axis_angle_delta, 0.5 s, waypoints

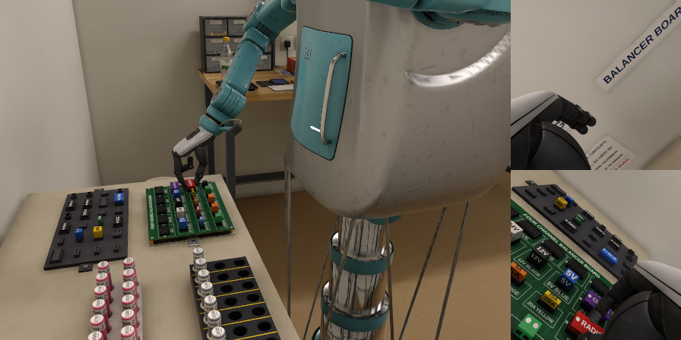R 309 -319 36, 1 7 -100, 100 0 1, 4, tips 15 34 123, 16 62 125, 7 45 63. L 516 -36 506, 0 0 -100, -100 0 0, 96, tips 15 12 123, 21 -106 124, 4 -106 125. Base. Camera 397 654 476, -23 -89 -39, -97 25 0

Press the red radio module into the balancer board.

right position: 0.0 0.0 0.0; rotation: -0.61 0.74 -0.28 0.1; gripper: 0.6; thumb: 0.0 -0.1 0.0; index: 0.0 0.1 0.0; middle: 0.0 0.0 0.0
left position: 0.0 -0.1 0.0; rotation: -0.13 -0.96 -0.25 0.1
base: 0.0 0.0 0.0
